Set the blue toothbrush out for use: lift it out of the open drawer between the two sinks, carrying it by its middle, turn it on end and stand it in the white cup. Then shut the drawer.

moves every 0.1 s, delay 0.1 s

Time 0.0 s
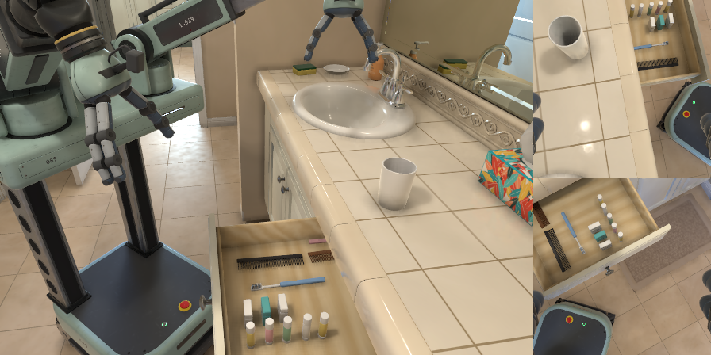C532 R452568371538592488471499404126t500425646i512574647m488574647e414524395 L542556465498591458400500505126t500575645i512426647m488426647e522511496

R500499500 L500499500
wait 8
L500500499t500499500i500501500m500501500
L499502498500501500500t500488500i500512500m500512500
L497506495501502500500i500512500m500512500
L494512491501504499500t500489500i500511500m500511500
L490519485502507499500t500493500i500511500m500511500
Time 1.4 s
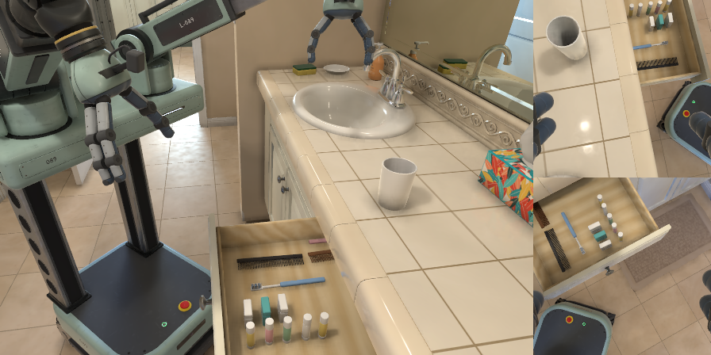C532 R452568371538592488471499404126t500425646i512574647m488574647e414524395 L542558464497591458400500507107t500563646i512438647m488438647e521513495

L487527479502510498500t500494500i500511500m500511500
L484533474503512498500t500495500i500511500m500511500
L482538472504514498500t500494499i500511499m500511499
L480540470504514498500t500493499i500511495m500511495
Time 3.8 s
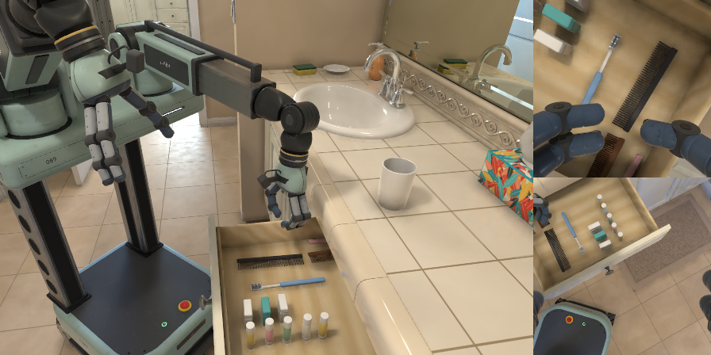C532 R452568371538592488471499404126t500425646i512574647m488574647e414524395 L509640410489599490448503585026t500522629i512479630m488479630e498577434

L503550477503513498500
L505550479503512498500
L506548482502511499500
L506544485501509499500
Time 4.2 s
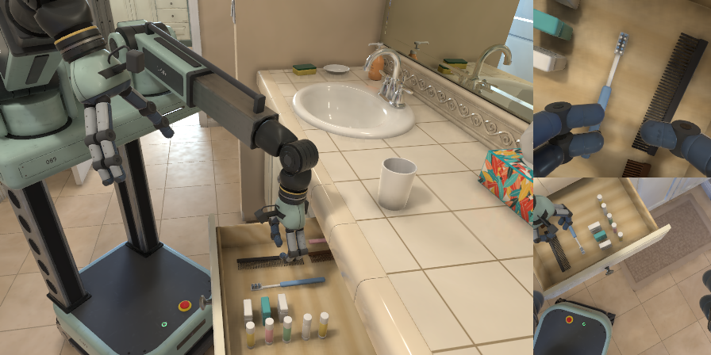C532 R452568371538592488471499404126t500425646i512574647m488574647e414524395 L510656403490599495460501592026t500522629i512479630m488479630e500590425

L505537489501507499500
L503530492
L502520496
L501513498500501500500
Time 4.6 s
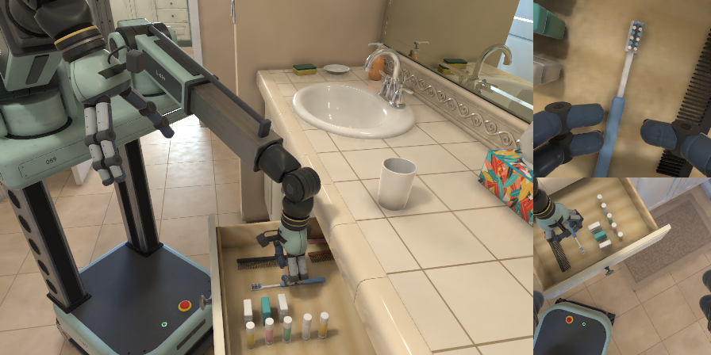C532 R452568371538592488471499404126t500425646i512574647m488574647e414524395 L512667400490599497466500594026t500522629i512479630m488479630e502600420

hold
L500503500
hold
hold
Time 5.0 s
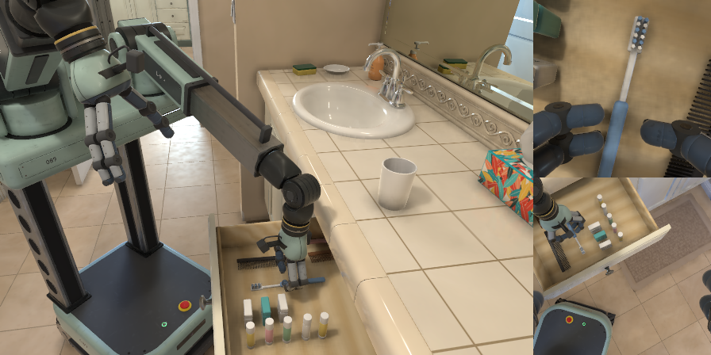C532 R452568371538592488471499404126t500425646i512574647m488574647e414524395 L512669400490599497466500594026t500522629i512479630m488479630e502601420

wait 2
L499501500
L499503500
L498505499
L498505499
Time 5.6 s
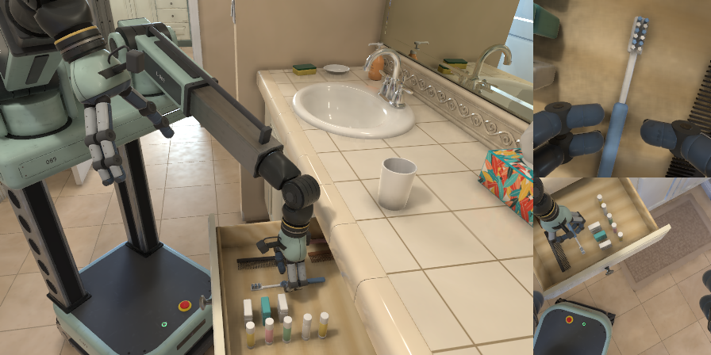C532 R452568371538592488471499404126t500425646i512574647m488574647e414524395 L511670400490599497466500594026t500522629i512479630m488479630e502602420

L498506499
L499506499
L499506499
L499505500
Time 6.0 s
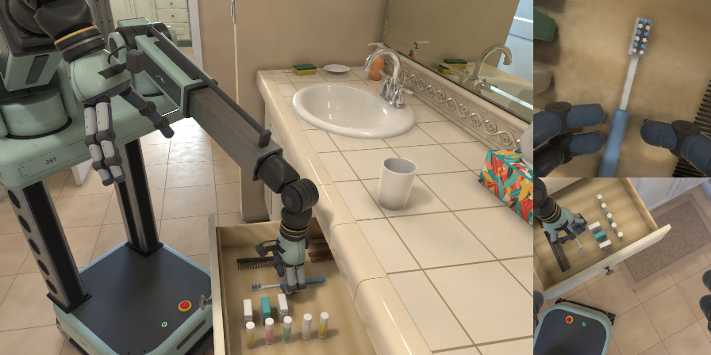C532 R452568371538592488471499404126t500425646i512574647m488574647e414524395 L511672400490599497466500594026t500522629i512479630m488479630e501604420

L499505500
L500504500
L500504500
L500504500
